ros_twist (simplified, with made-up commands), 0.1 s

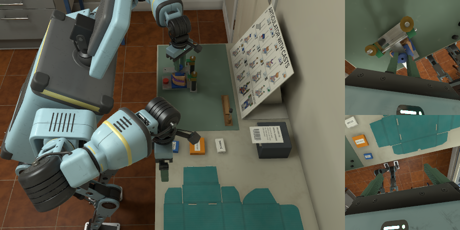R 376 -328 278, 0 0 -100, 0 -100 0, 110. L 440 241 108, 1 0 -100, -71 -70 -1, 23. Base. Camera 397 -911 1206, 0 63 -78, 100 -2 -1

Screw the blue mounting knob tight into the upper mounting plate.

right_twist: {linear: {x: 0.000, y: 0.000, z: 0.000}, angular: {x: 0.00, y: 0.00, z: 0.00}}
right_gripper: {position: 0.110}
left_twist: {linear: {x: 0.000, y: 0.000, z: 0.000}, angular: {x: 0.01, y: 0.02, z: 0.01}}
left_gripper: {position: 0.000}
cmd_vel: {linear: {x: 0.000, y: 0.000}, angular: {z: 0.00}}
